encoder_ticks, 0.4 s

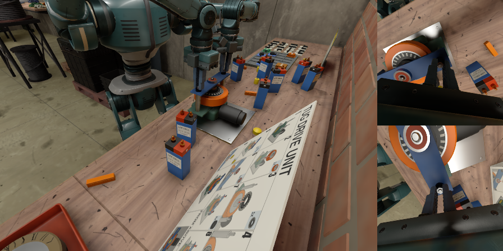R joints 123 -2 -117 99 -58 62 166, 359 64 1035, 0 0 -100, 99 15 0, 12. L joints 86 71 -79 138 -85 96 -132, 302 247 1035, 0 0 -100, 33 94 0, 12. Torso joints 441. Base. Camera 789 -303 1315, -62 46 -64, 59 80 1
3443,2031,722,3176,1388,2753,3937,12,3030,2855,1146,3621,1081,3137,550,12,441,0,0,2048

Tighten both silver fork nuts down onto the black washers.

3444,2029,723,3175,1391,2752,3946,22,3030,2854,1147,3620,1079,3138,538,22,441,0,0,2048
